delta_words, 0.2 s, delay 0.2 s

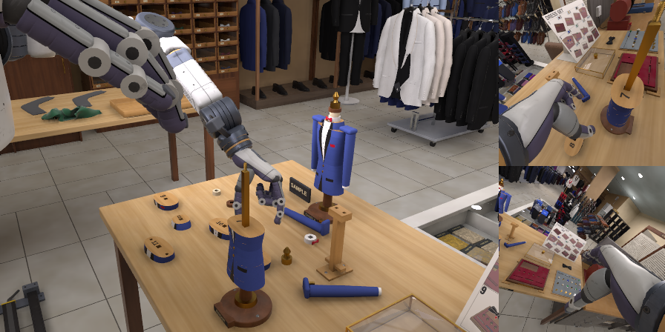R -105 92 237, 31 94 12, 88 -34 33, 96, tips 15 -12 123, 21 106 124, 4 106 125, -13 107 122, -28 104 102. L 18 450 772, -10 90 -41, -98 -1 22, 43, tips 15 -7 125, 15 -87 125, 6 -44 75, -10 -40 66, -22 -39 59. Camera 1458, 0 40 92, 100 0 0

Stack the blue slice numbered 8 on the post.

R right 0t500500500 L left 7 down 47 away 37 ccw 30 close 1t500500500i500500500m500500500r500501500l500500500
